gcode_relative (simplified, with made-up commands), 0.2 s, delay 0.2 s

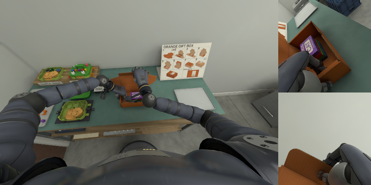R 551 -19 254, 81 25 -53, 54 0 84, 0, tips 16 37 124, 20 53 125, 4 51 124, -12 49 122, -28 53 110. L 500 89 42, 2 6 -100, 8 99 7, 5, tips 16 -33 124, 24 -53 126, 5 -52 124, -10 -44 56, -22 -41 50. Base. Head -6 56. Camera 120 -7 670, 56 -6 -83, -10 -99 0

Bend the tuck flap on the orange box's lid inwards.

T1 G91 G1 X-5.7 Y-0.8 Z-8.8 A0.0 B-7.0 C-0.4 S0.0
T1 M100 (thumb) -1.2 -1.4 -0.1
T1 M100 (middle) -0.3 -2.2 -1.2
T1 M100 (ring) -0.6 -0.9 -0.7
T1 M100 (little) 1.5 -1.1 -1.0
T2 G91 G1 X-0.3 Y0.0 Z0.6 A0.0 B0.0 C0.0 S0.0
